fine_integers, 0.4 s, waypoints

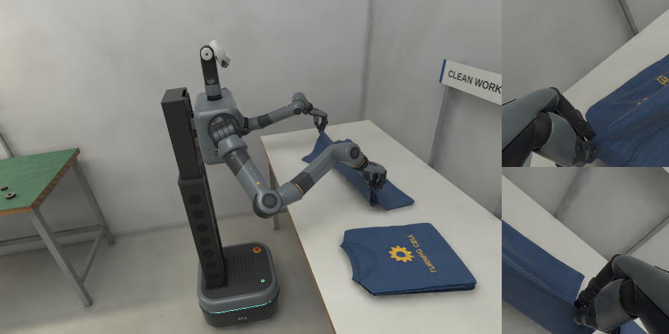R 628 -295 928, 11 1 -99, 99 4 11, 0, tips 16 37 125, 24 52 125, 6 53 125, -13 48 121. L 613 303 930, 12 0 -99, -99 -2 -12, 1, tips 16 -36 125, 24 -52 125, 6 -53 126, -13 -48 121. Base. Camera 94 -1243 1655, 5 86 -51, 99 -12 -11
62820,-29489,92822,21294,22071,1301,0,1615,3651,12494,2385,5154,12524,560,5316,12544,-1264,4797,12123,61294,30302,92957,-21881,21345,-1243,57,1604,-3551,12453,2392,-5228,12539,560,-5287,12565,-1262,-4763,12093,0,0,0

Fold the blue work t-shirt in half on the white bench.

66160,-29480,96114,21039,21814,1782,57,1915,6126,11597,2285,3850,12026,560,4636,12222,-1275,4871,12120,64631,30474,96319,-21602,21077,-1678,0,1905,-5814,11630,2294,-3997,12033,560,-4514,12186,-1311,-4809,12081,10,0,2
